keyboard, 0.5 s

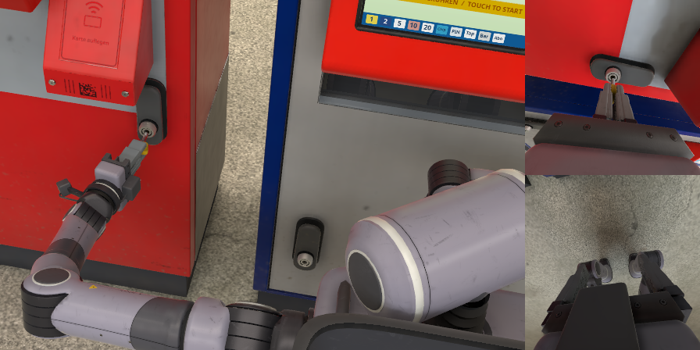R 335 1104 875, 0 100 0, 99 0 -17, 94. L -171 1140 1172, 35 2 94, -1 -100 2, 9. Camera 1750, 4 71 70, 100 -6 0

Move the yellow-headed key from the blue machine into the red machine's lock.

L> d1 f1 w9 x9
